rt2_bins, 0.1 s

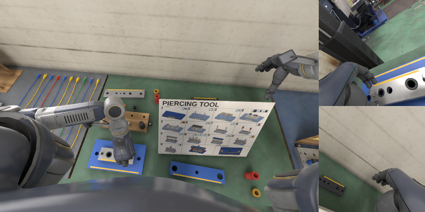R 432 -300 326, 0 0 -100, 100 0 0, 96, tips 15 -12 123, 21 106 124, 4 106 125, -13 107 122, -28 104 102. L 168 169 83, 0 0 -100, 96 28 -1, 34, tips 15 -22 125, 24 -71 126, 7 -70 125, -10 -40 66, -21 -39 60. Base. Head 8 62. Camera 96 8 694, 46 7 -88, 14 -99 0

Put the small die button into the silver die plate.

0 128 128 128 128 128 128 0 128 128 128 128 128 128 128 128 128 128 128 128 128 128 128 142 129 137 128 128 148 144 128 128 128 128 128 128 128 128 128 128 128 128 128 128 128 128 128 128 128 128
